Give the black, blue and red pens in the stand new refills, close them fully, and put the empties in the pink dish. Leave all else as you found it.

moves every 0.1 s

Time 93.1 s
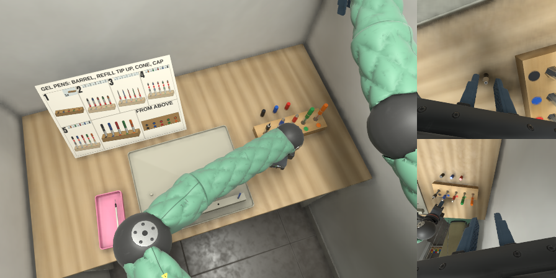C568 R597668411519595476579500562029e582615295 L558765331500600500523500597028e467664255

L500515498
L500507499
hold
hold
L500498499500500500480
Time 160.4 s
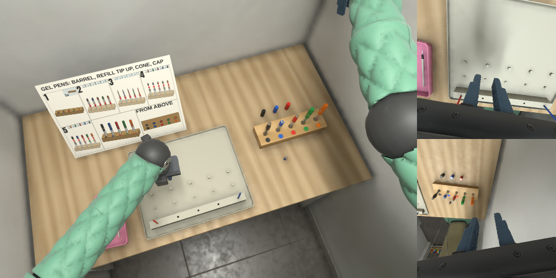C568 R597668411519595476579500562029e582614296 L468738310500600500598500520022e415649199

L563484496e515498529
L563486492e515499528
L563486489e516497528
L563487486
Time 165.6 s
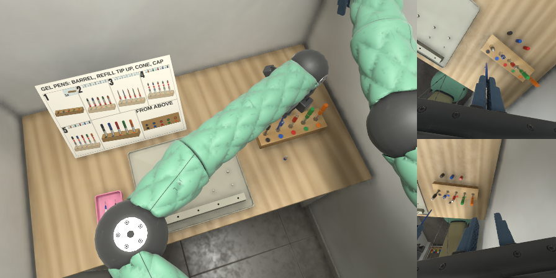C568 R597668411519595476579500562029e581613295 L557701349500600499574500567004e471632256

L521491530501490500500
L514497520501493500500
L507505511
L502509504501499500500
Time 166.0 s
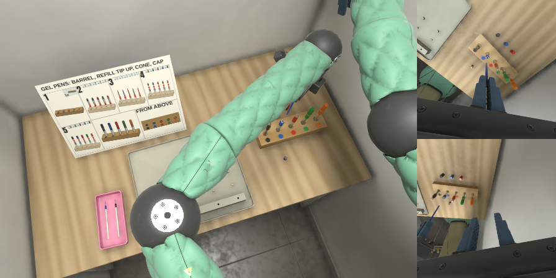C568 R597669411519595476579500562029e581613295 L564700359500600500567500575004e482633262

L500507500
hold
hold
hold
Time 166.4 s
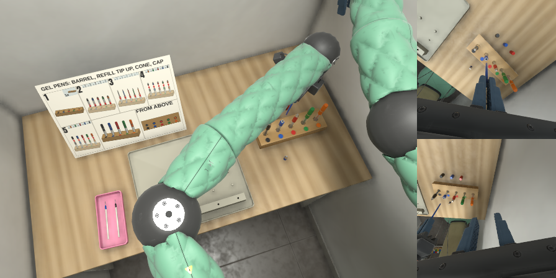C568 R597668411519595476579500562029e581613295 L564702360500600500566500575004e483634262

hold
L498499498
hold
hold
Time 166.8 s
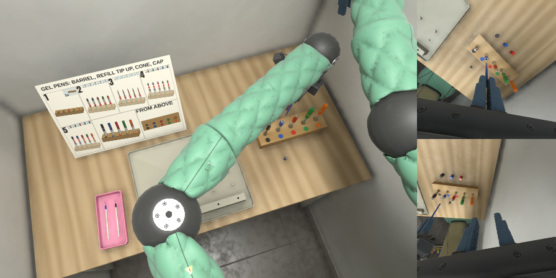C568 R597668411519595476579500562029e581613295 L564703360500600500566500575004e482634262

hold
hold
L500504498
L500511498
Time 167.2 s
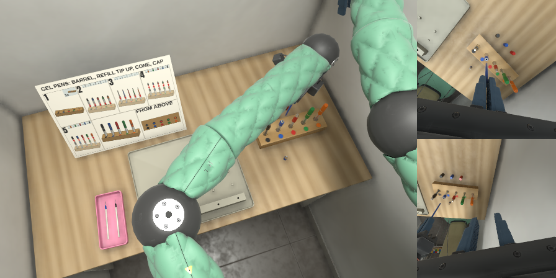C568 R597668411519595476579500562029e581613295 L564704359500600500566500575004e482635262

L500516498
L499517498
L499516498e507515505
L500514498e508513505
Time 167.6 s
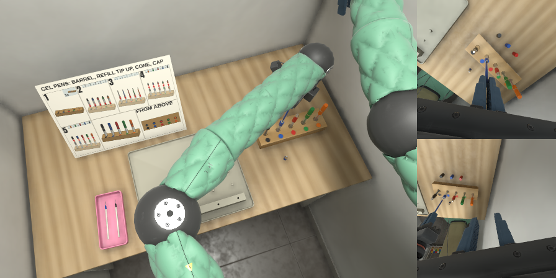C568 R597668411519595475579500562029e581613295 L564712359500600500566500575004e482639263

L500509498
L500505498
L499503499
L499504499
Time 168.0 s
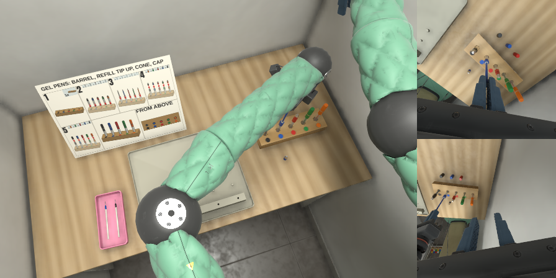C568 R597668411519595476579500562029e581613295 L564715359500600500566500575004e482641263

hold
L500499498
hold
hold
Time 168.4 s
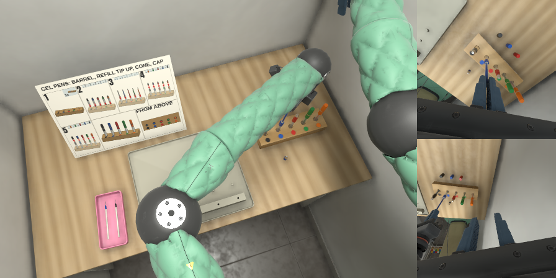C568 R597668411519595476579500562029e581613295 L564716359500600500566500575004e482641263

L500506499
L499515499
L499523498
L499527498e509520505
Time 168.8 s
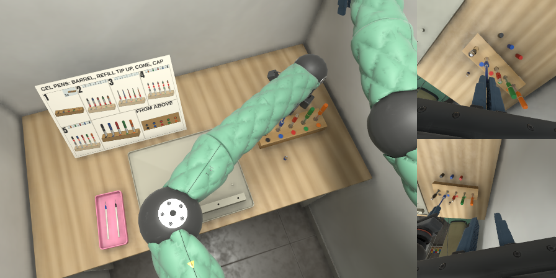C568 R597668411519595476579500562029e581613295 L564724359500600500566500575004e483645263

L500529498
L500527499
L499525499
L499523498
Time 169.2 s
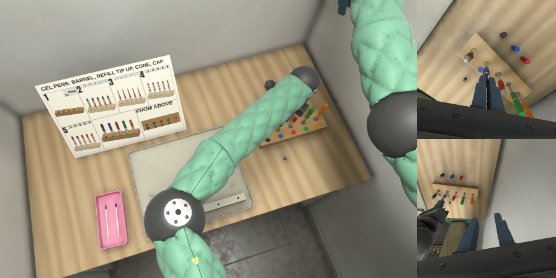C568 R597668411519595476579500562029e582613295 L564736359500600500566500575004e484651264

L499517498
L500511498
L500504499
hold
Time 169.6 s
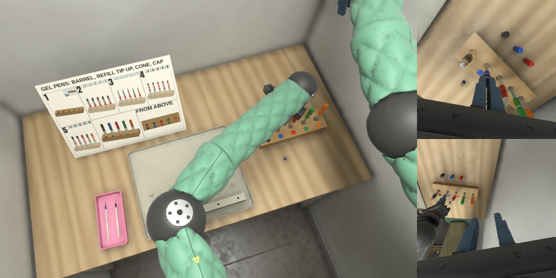C568 R597668411519595476579500562029e581613295 L564740359500600500566500575004e484655264

hold
hold
L499498498500500500514
hold
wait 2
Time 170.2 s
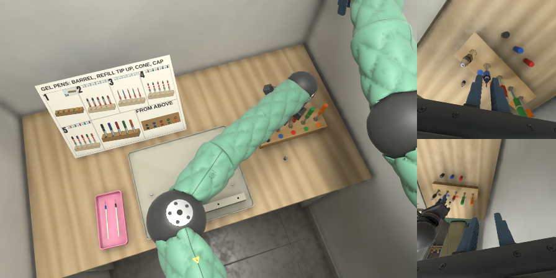C568 R597668411519595476579500562029e582614295 L564740359500600500566500575018e484655264

hold
hold
L500494499
L500486499
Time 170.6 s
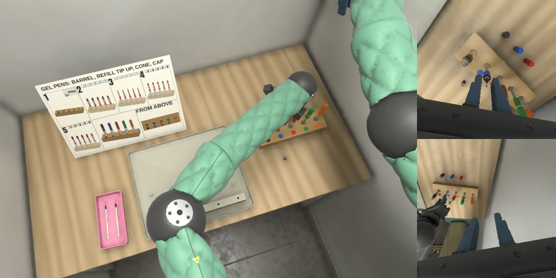C568 R597668411519595476579500562029e582614295 L564740359500600500566500575018e484655264

L500477498
L500472497500499500500
L502476493500498500510
L506485487500496500500e502497500
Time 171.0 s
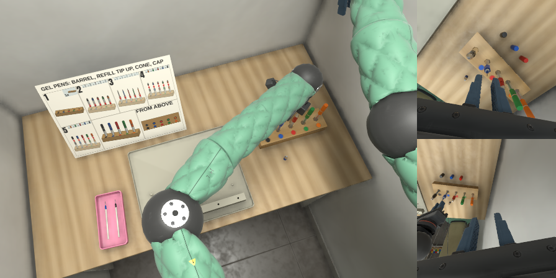C568 R597668411519595476579500562029e581613295 L564730358500600500565500576026e483650263

L511499478500492500500e500503500
L515511469500487500500e497509498
L514524464500484500500e495514498
L510533464500482500500e493520496
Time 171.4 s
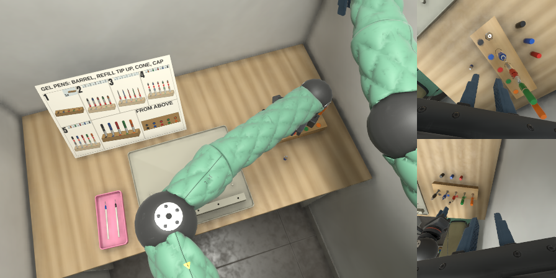C568 R597669411519595475579500562029e582614295 L570735347499600500551500586028e479650262

L505539468500482499500e494527497
L500542473499483499500e497529498
L497536482499487500500e499527498
L497525489500491500500e499520498
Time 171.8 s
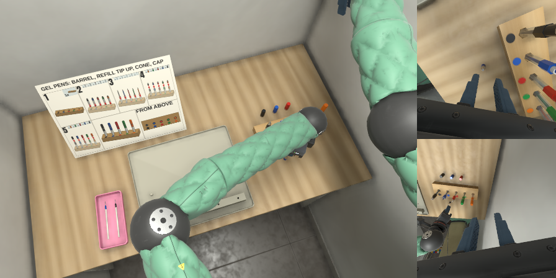C568 R597668411519595476579500562029e582613295 L570751336500600500529500596028e476658260

L498516492e502517500
L498504497500499500500e503509501
hold
hold
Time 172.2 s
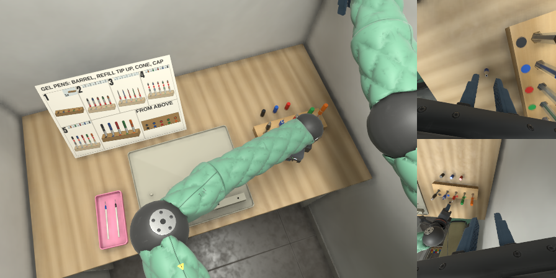C568 R597669411519595476579500562029e582614295 L570756335500600500526501597028e476660260

L500497499
hold
L500499499
L500505499
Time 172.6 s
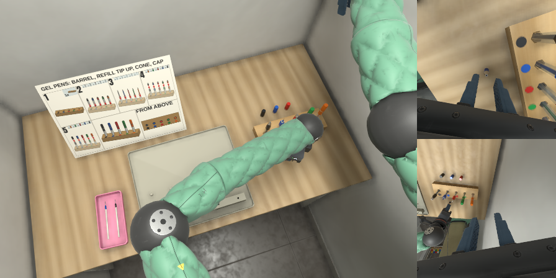C568 R597668411519595476579500562029e582614295 L570756335500600500526500597028e476660260

L500512498
L500519498
L500522499
L499520499
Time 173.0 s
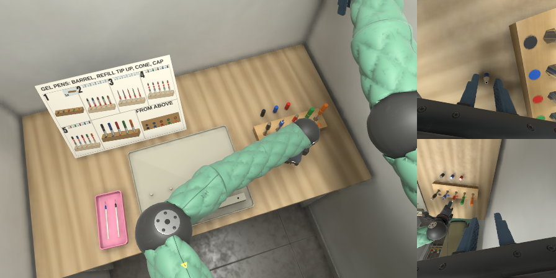C568 R597668411519595476579500562029e582614295 L570765335500600499526501597028e477665260

L499515499
L499508498501500500500
Le505505502
hold
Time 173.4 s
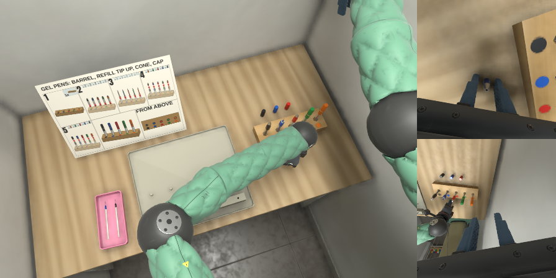C568 R597668411519595476579500562029e582614295 L569769335500600500526500597028e477668260

L501497499500500500480
hold
hold
hold
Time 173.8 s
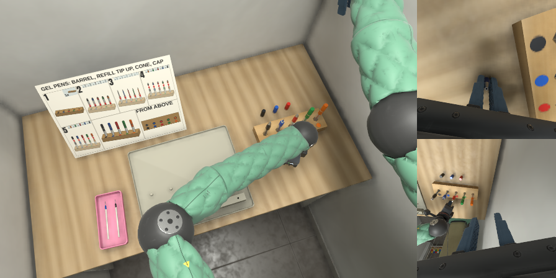C568 R597668411519595476579500562029e582614295 L570768335500600500526500597011e478667260

L499497498
L499491498
L500484499
L500481499
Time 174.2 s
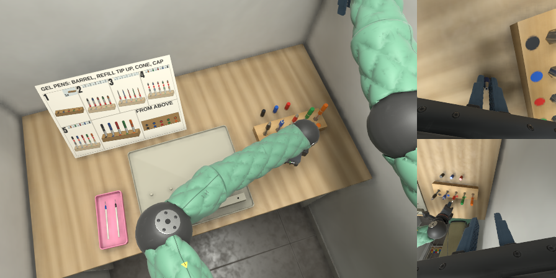C568 R597668411519595476579500562029e582614295 L570764335500600500526500597011e477666260

L499483499
L499488499
hold
hold
hold
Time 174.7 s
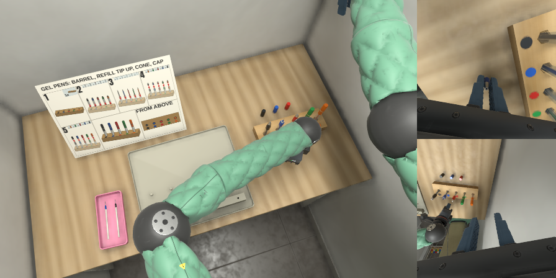C568 R597668411519595476579500562029e582614295 L570761335500600500526500597011e476663260

L500490500500499500500
L501478501500498500500e503493502
L501461504500497500500e502484502
L500449508500496500500e502481502
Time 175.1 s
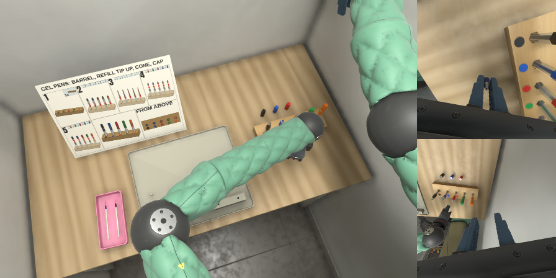C568 R597668411519595476579500562029e582613295 L570752336500600500523500597011e476658260

Re516515515 L498443515500494500500e505478503
L495443523500493500500e508479504
L492454531500492500500e513487506
L488468536500492500500e517496508
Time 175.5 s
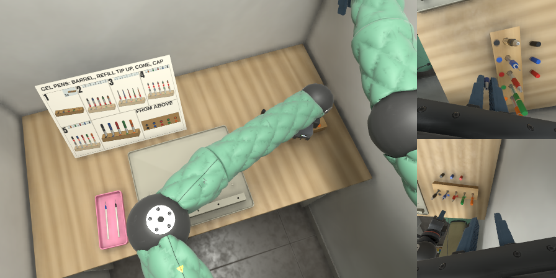C568 R597668411519595476579500562029e582613295 L568730346500600500513500599011e478647261

L488486534500494500500e519506509
L489496530501496500500e519508509
L492508518501497500500
L496512508
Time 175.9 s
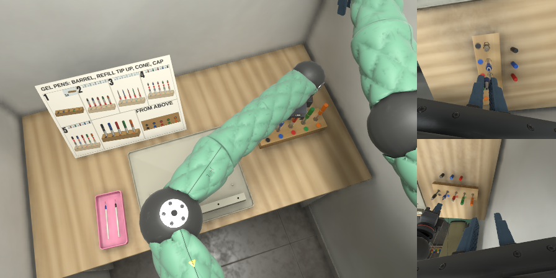C568 R597669411519595475579500562029e582614295 L564728359500600500506500600011e483648263

L499508501
hold
hold
hold
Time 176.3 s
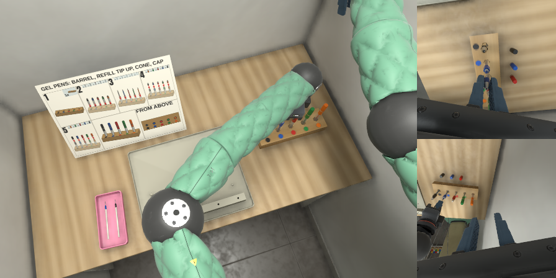C568 R597668411519595476579500562029e582613295 L564731359500600500505500600011e483649264

L499505499
L499510499
L500512499
L500511499
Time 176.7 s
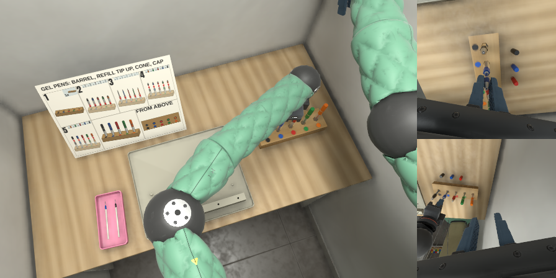C568 R597668411519595476579500562029e582614295 L564734360500600500506500600011e484651264

L500511498
L499510498
L499509499
L500508499500504500500
